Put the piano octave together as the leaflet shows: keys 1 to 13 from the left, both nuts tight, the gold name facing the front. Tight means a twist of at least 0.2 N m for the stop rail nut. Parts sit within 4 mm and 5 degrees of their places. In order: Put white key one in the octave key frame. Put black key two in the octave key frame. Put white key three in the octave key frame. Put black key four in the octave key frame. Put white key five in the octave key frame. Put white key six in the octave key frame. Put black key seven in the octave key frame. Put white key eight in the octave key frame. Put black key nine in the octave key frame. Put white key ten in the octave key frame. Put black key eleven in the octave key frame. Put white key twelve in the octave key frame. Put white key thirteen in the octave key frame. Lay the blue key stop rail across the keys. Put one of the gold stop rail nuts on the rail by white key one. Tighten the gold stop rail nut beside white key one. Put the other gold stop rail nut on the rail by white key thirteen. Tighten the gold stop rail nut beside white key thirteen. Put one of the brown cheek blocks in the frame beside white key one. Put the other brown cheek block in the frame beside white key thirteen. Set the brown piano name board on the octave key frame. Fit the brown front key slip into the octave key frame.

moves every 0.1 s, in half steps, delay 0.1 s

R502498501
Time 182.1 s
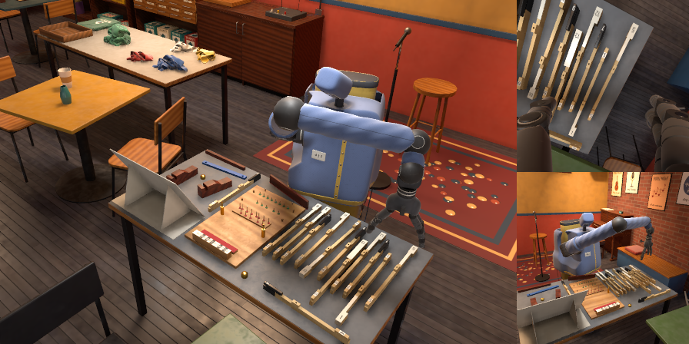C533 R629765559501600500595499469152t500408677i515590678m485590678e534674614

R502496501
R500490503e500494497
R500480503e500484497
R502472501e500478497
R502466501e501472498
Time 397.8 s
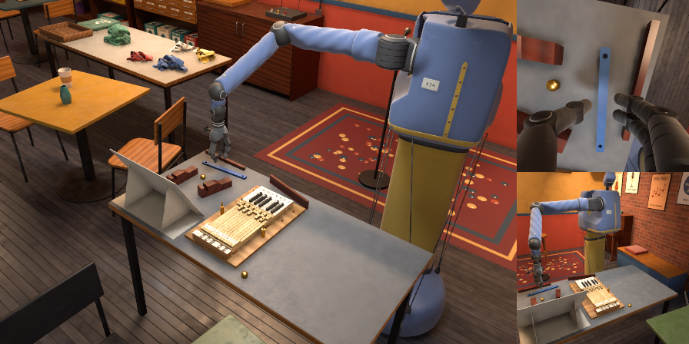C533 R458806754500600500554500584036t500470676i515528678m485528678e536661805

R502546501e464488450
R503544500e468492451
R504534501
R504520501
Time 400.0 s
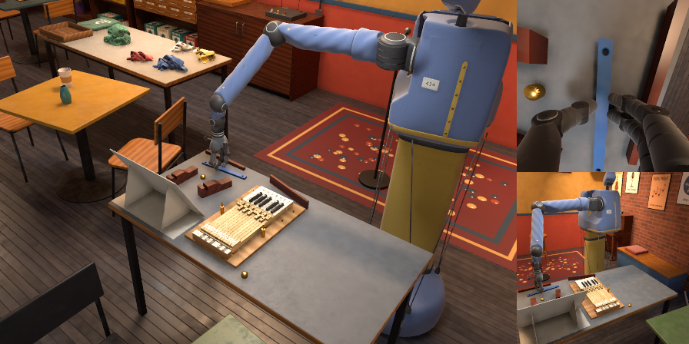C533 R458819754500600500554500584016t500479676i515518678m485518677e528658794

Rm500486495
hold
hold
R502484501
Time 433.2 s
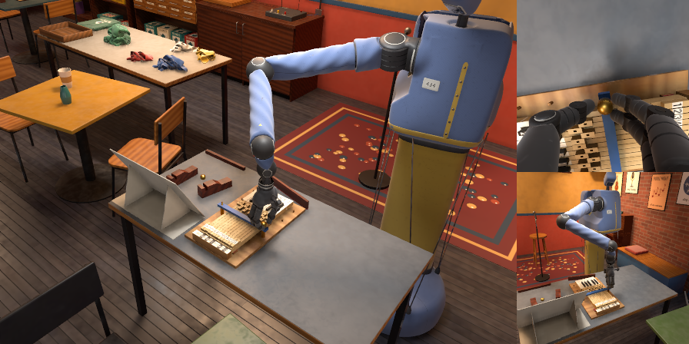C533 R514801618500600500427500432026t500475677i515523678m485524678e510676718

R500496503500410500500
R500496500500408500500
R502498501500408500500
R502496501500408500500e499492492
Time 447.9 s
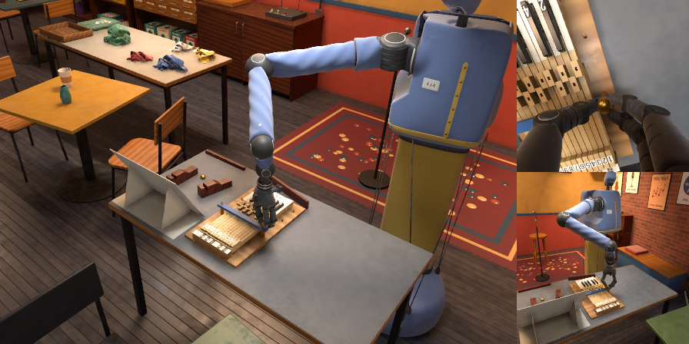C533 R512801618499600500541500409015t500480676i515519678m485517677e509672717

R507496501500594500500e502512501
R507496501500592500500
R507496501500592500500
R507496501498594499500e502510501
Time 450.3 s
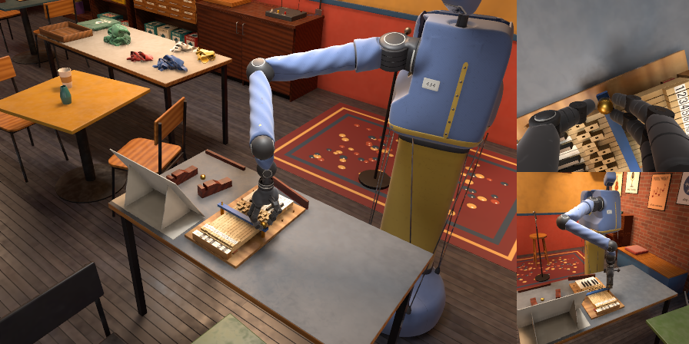C533 R514801618500600500412500453026t500475677i515524678m485523678e510676718

R502496501500408500500
R500498503500406500500e498488496
R500498503500406500500
R500494500499408502500
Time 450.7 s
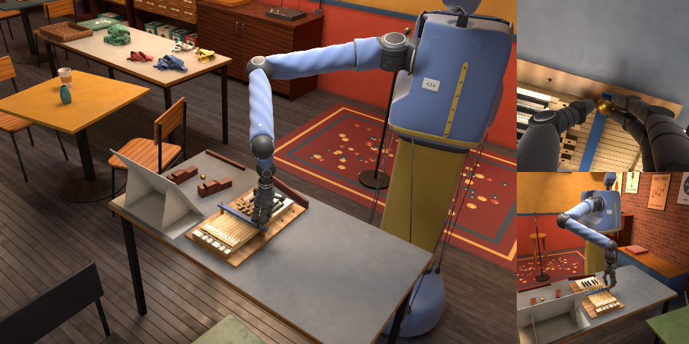C533 R513801618500600500463500407027t500474677i515524678m485524678e509674718

R500496500500406500500
R500496500502406501500e499490489
R500496500502408501500
R500496500500408500500
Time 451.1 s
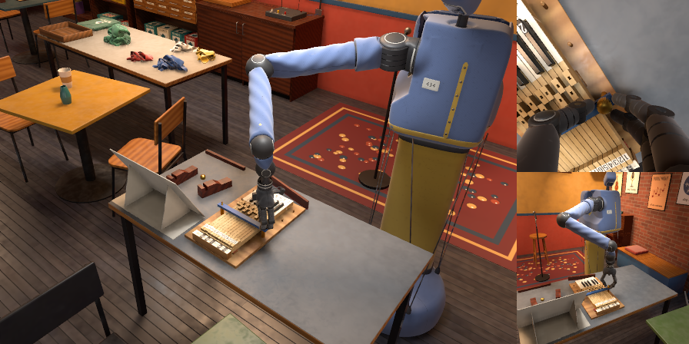C533 R513801618500600500525500403027t500474677i515524678m485524678e509672717

R500496500500406500500e500492494
R501496498500408500500
R504496498500408500500
R504496498500406500500e499490489
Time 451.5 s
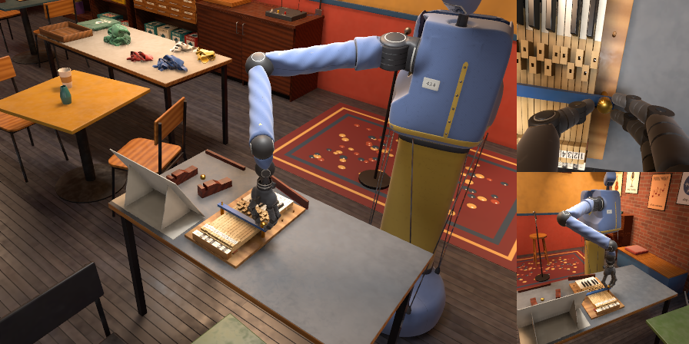C533 R512801618500600500587500451027t500474677i515524678m485524678e509669716

R501496498499406502500
R501496498499408502500
R504496498500408500500e499488489
R504496498500406500500
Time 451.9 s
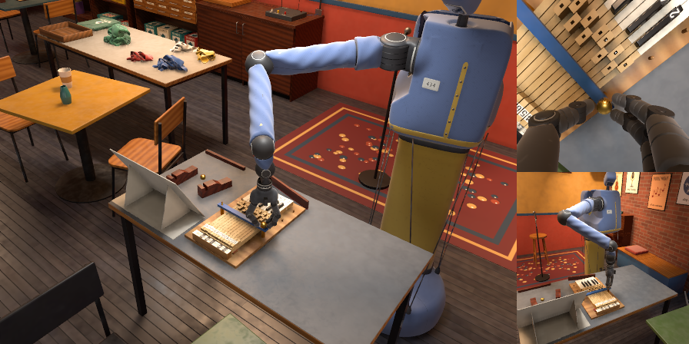C533 R512801618499600500599501512027t500474677i515524678m485524678e509667715

R504496498500408500500
R506498500500408500500
R506496500500408500500e500486484
R504496501500406500500
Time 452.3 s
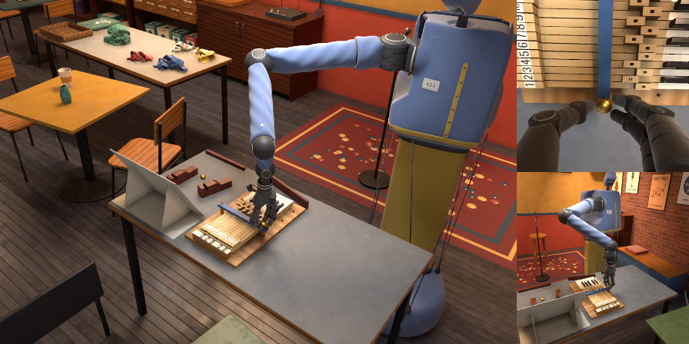C533 R513801617500600500560500580027t500474677i515524678m485524678e509665713

R504496501499408502500
R504498501499408502500
R504496501500408500500e500486484
R506496502502406501500
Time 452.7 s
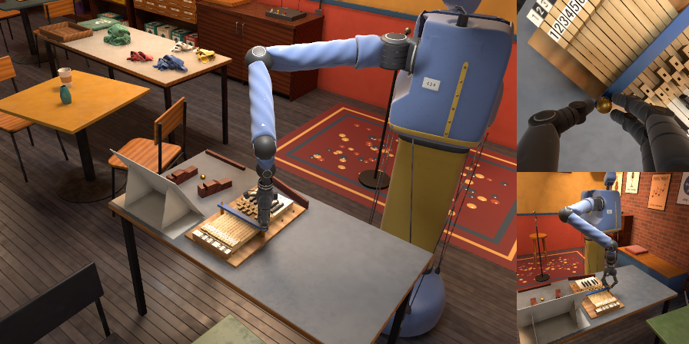C533 R513801617500600500492500600027t500474677i515524678m485524678e508661711

R504496501500406500500
R505496504500406500500
R505496504500408500500e501486490
R505496504500412500500
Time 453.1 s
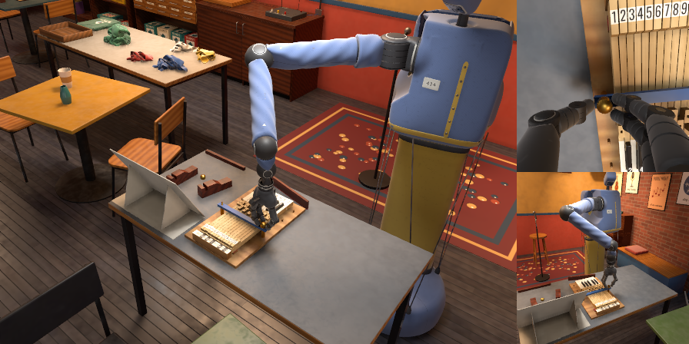C533 R514801617500600500434500575027t500474677i515524678m485524678e508658710

R503496503500422500500t500503500i500497500m500498500
R503498503500448500500t500505500i500494500m500495500
R503496500t500505500
Rt500505500i500494500m500495500
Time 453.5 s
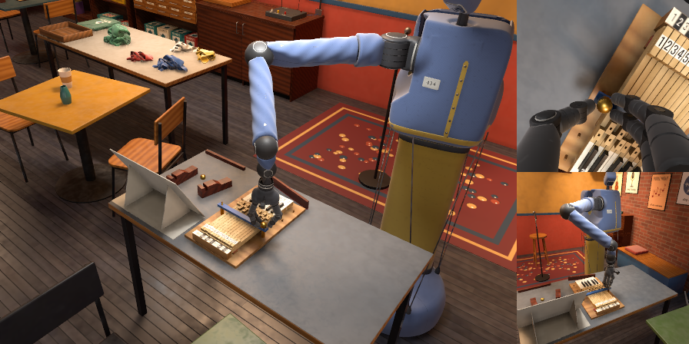C533 R514801618500600500403500523025t500476677i515523678m485523678e509655708

Rt500501500i500500499m500495500
Rt500501499i500498499m500499500
Rt500505498i500495498m500498499
Rt500508497i500492498m500496498
R504496501500502500500
R503496500500526500500
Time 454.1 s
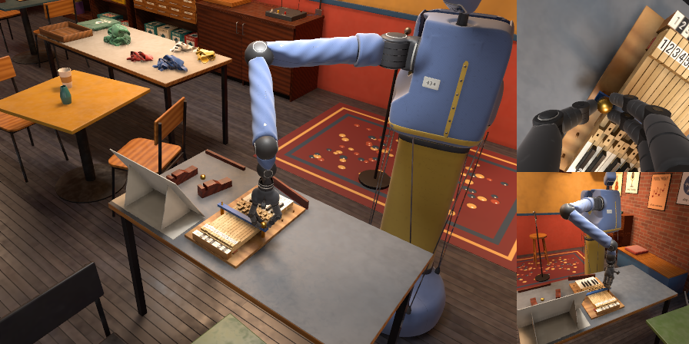C533 R514801617500600500402500519016t500480676i515520678m485518678e509655708

R503496500500558500500
R501496498500580500500t500508497m500495498e500514497
R501496498500590500500i500492497
R501496498499594502500t500510497i500491497m500494498
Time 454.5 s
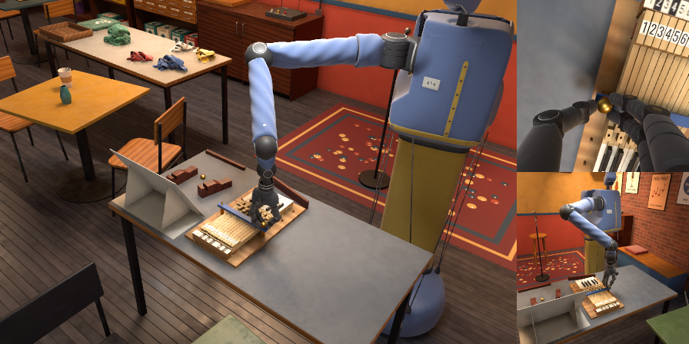C533 R514801617500600500416500554016t500480676i515519678m485518678e509657709

R500496500499594502500
R500496500500594500500e500514503
R500496500500594500500t500510496
R500496500500592500500
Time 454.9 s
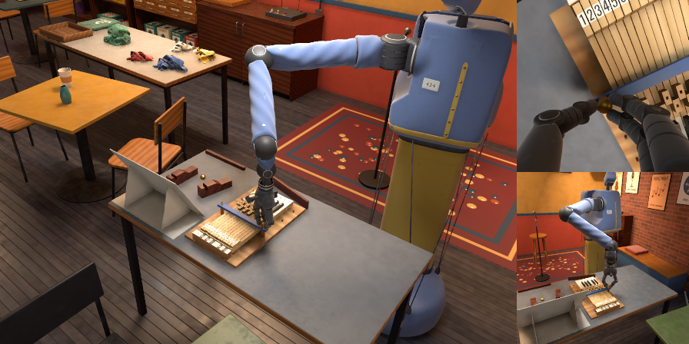C533 R513801617500600500473500596015t500480677i515519678m485517677e508660710

R499496502500594500500
R500496503500592500500e501512498
R500496503500594500500
R500496503500594500500
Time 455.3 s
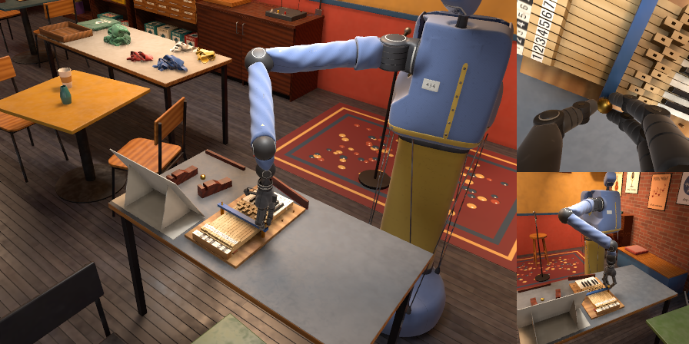C533 R513801617500600500543500590015t500480677i515519678m485517678e509663712

R502496504500592500500
R502496504500592500500e500510503
R502496504500594500500
R503496505502594501500
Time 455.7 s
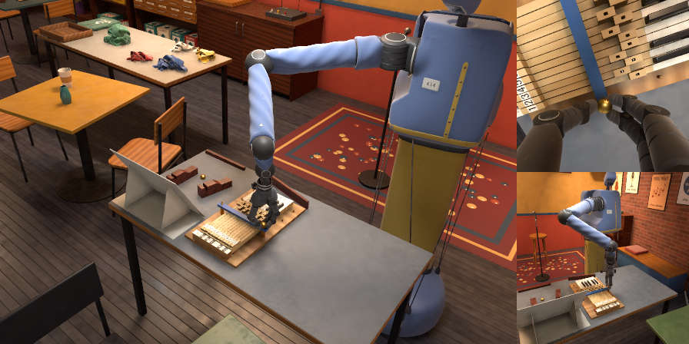C533 R512801617500600500592500540015t500480677i515519678m485517677e509666714

R503496505502594501500
R503496505500592500500
R505496507500592500500e501510508
R506496505500594500500e502510501
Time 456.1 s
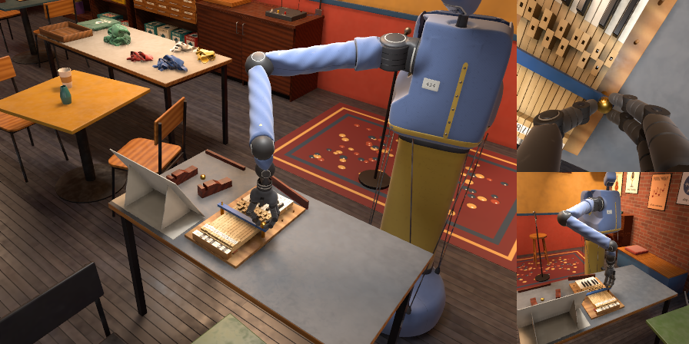C533 R512801617500600500595500469015t500480677i515519678m485517677e509669716

R506496505500592500500e502510501
R507496504500594500500e502512501
R507496504500594500500e502516504
R507496504500594500500e502514504
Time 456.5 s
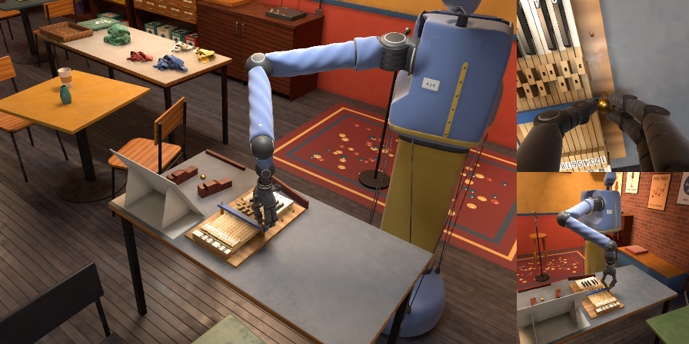C533 R512801618499600500551500414015t500480676i515519678m485517678e509671717

R507496504500594500500e502512501
R507496501500592500500e502512501
R507496501500592500500
R508496499500594500500
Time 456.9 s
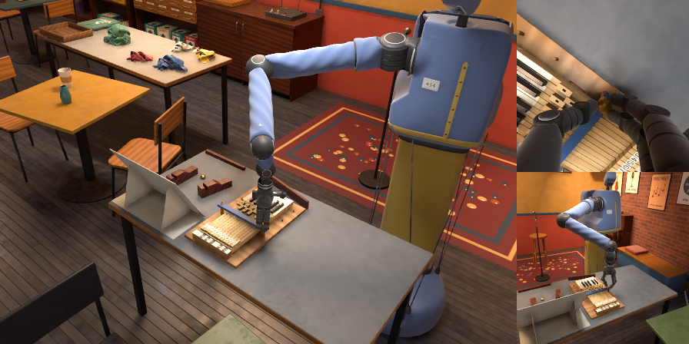C533 R513801618499600500482500402015t500481676i515519678m485518678e509673718

R507496498500594500500
R507496498498592499500e501508498
R507496498498588499500
R504496498500576500500
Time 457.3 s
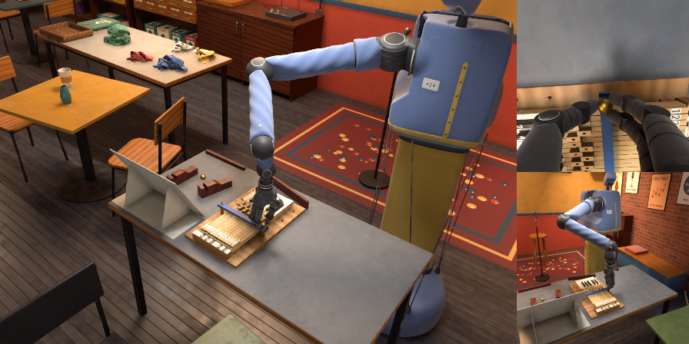C533 R513801618500600500421500438015t500481676i515519678m485518678e510676718

R504496498500546500500
hold
Rt500508497i500492497m500495498
Rt500507498i500493498m500496499
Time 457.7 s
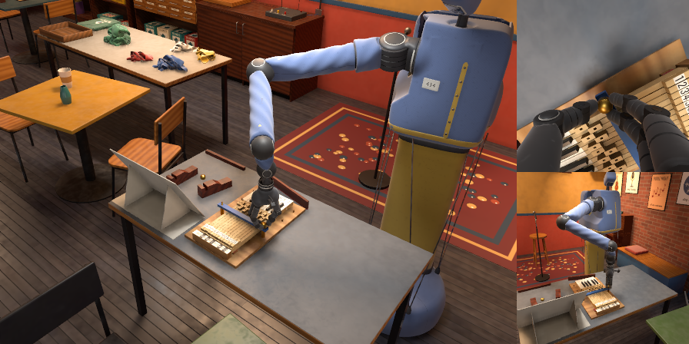C533 R514801618500600500404500471015t500481676i515519678m485517678e510677719

Rt500506498i500494498m500497499
Rt500502499i500498499m500499499
Rt500499500i500501500m500501500
Rt500498500i500502500m500502500
Rt500497500i500503500m500503500
Rt500496500i500504500m500504500
hold
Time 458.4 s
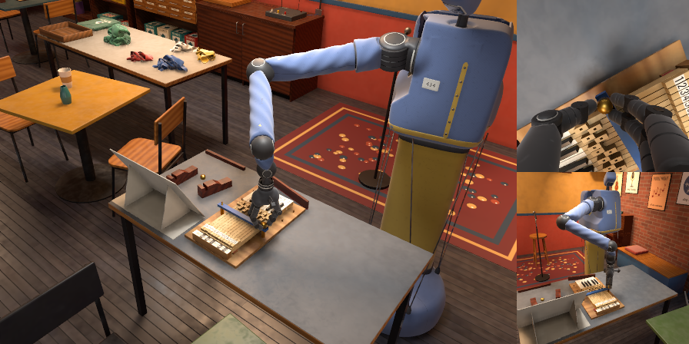C533 R514801618500600500404500470022t500477677i515522679m485521678e510677719

hold
R503496503500496500500
R503496503500468500500
R502494504500438500500i500499500
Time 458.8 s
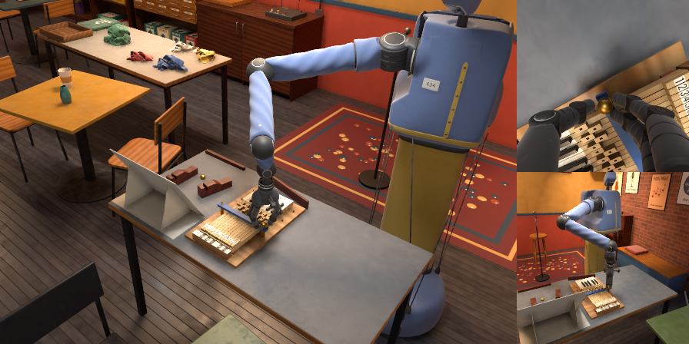C533 R514801618500600500406500466027t500475677i515525679m485523678e510677719

R500494503502420501500e498490496
R500496503500414503500
R502496501500408500500
R500498503500408500500e498488496
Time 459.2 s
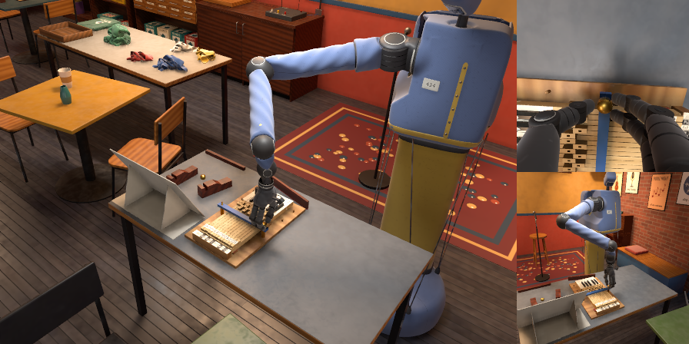C533 R513801618499600500444499417026t500475677i515524679m485523678e510675718

R499498502500410500500
R500494500500408500500
R502496501500408500500
R500496500500408500500e499490492
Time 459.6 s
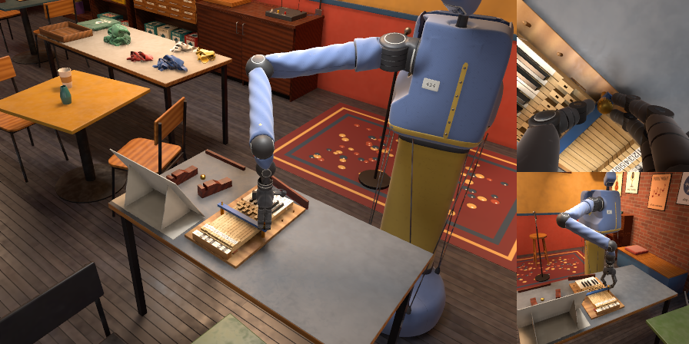C533 R513801618500600500502500400026t500475677i515524679m485523678e509673718

R500496500502408501500
R501496498502406501500
R501498498500406500500
R501496498500404500500e499490492
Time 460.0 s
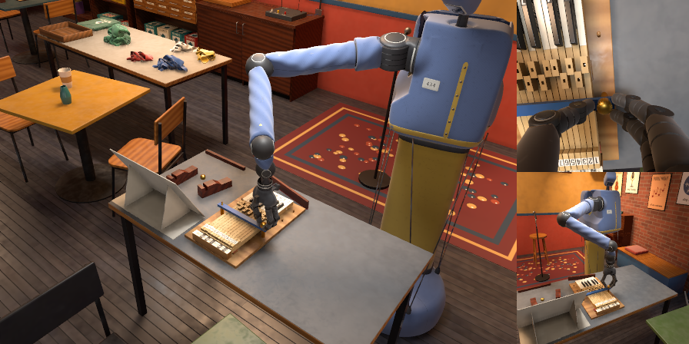C533 R513801618500600500567501426026t500475677i515524679m485523678e509671716

R503496500500404500500
R501496498500404500500
R501496498500404500500e499490489
R504496498500406500500
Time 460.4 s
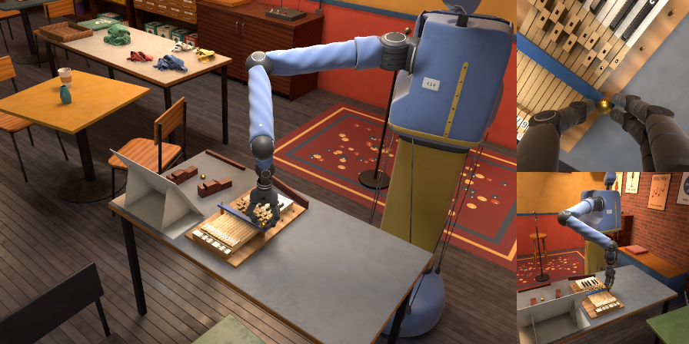C533 R512801618500600500600500500026t500475677i515524679m485523678e509669715

R504496498499404502500
R504496498500406500500e499486492
R506496500500404500500
R504496498500404500500
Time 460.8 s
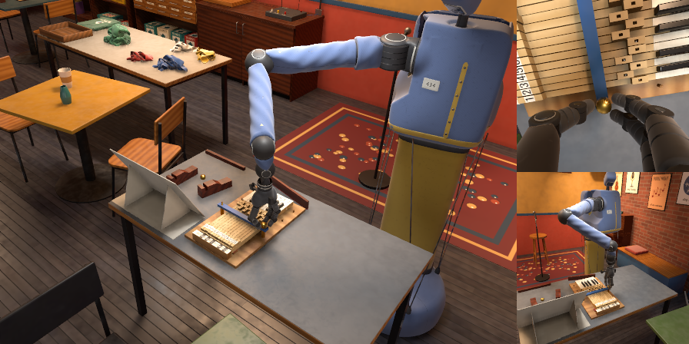C533 R513801617500600500580500560026t500475677i515524679m485523678e509665713

R506498500500404500500e501490487
R506496500500406500500
R504496501500410500500
R503496503500420500500
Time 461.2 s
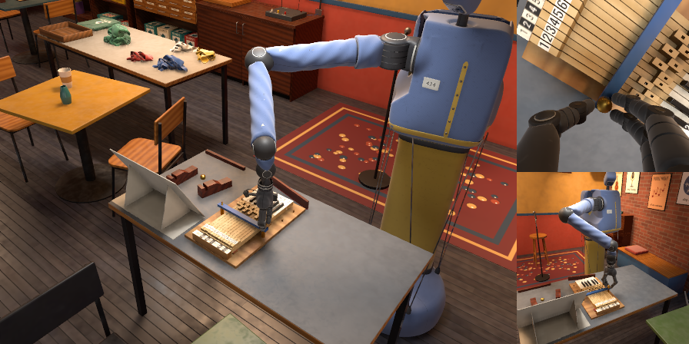C533 R513801617500600500510500599026t500475677i515524679m485523678e509662711

R504494501499444502500e500490494
R504496501499476502500t500501500i500498500
Rt500505500i500494500m500496501
hold
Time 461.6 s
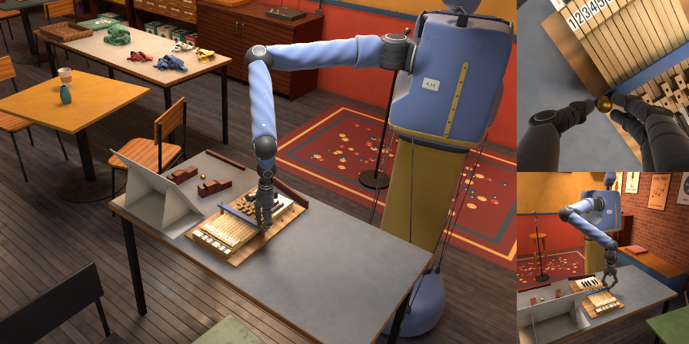C533 R513801617499600500477500597026t500475677i515523679m485523678e508660711

Rt500505500i500494499m500495500
Rt500501500i500499499m500494499
Rm500494499
Rt500503499i500497499m500499499
Rt500514495i500488496m500492497
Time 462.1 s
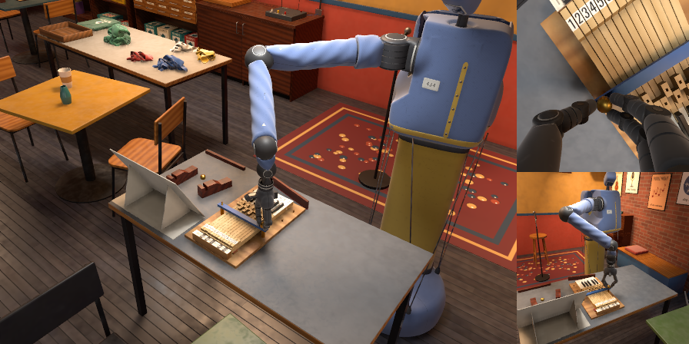C533 R513801617499600500477500597017t500479677i515520678m485518678e508660711

Rt500521491i500482494m500486494
R502496501500520500500t500521491
R502496501500550500500i500483494m500486495
R500496503500574500500
R500496503500588500500t500521490i500483493m500486494
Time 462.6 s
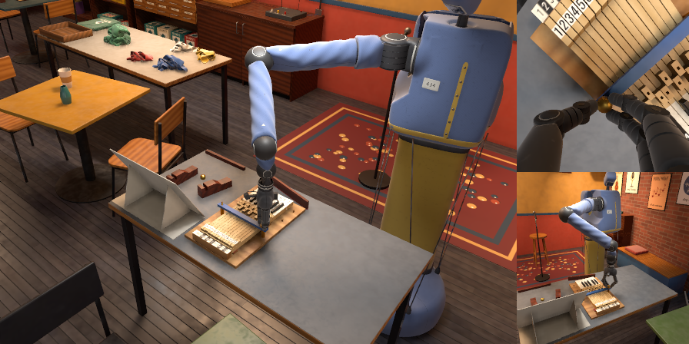C533 R513801617499600500502500600014t500481676i515519678m485516678e509661711

R500496503500596500500t500525488i500480492m500483493e500512506
R500496503500596500500t500527487i500478491m500481492
R500496503500596500500
R502496504500596500500
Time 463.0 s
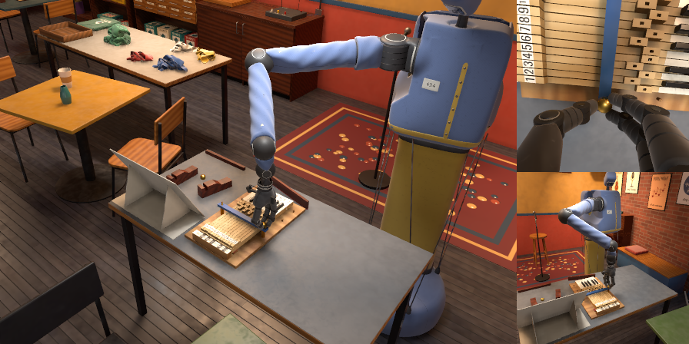C533 R513801617500600500568500573013t500481676i515518678m485516677e509664713

R500496506500596500500e500510506
R502496507500596500500
R503496505500596500500
R503496505500596500500
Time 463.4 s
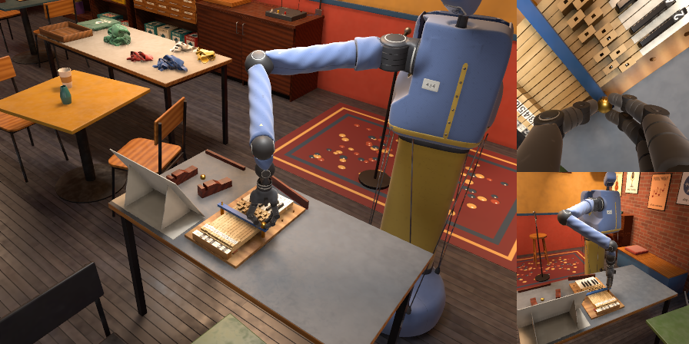C533 R512801617500600500600500508013t500481676i515518678m485515677e509667714

R505496507500596500500e502512501
R505496507500596500500e502510501
R506496505500594500500e502512501
R506496505500592500500e502514501
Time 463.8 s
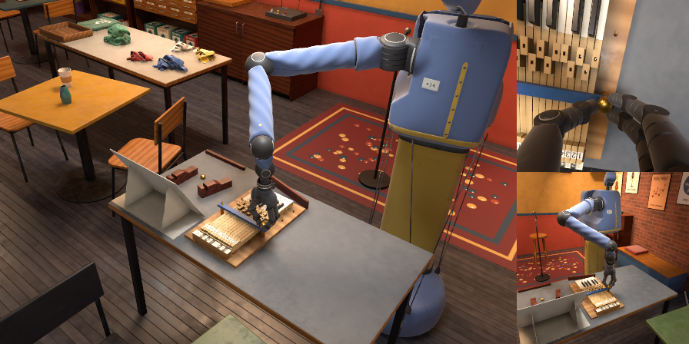C533 R512801618500600499579500439013t500481676i515518678m485516677e509669716

R506496505500592500500e502514501
R507496504500592500500
R507496504500592500500
R507496504500592500500
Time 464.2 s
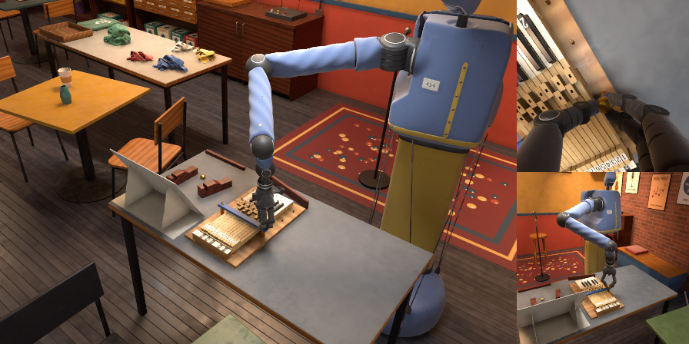C533 R513801618499600500520500402013t500481676i515518678m485516678e509672717

R507496501500592500500e501510498
R504496501500592500500i500481492m500477490
R503496500500594500500
R502496501500594500500i500483492m500475489
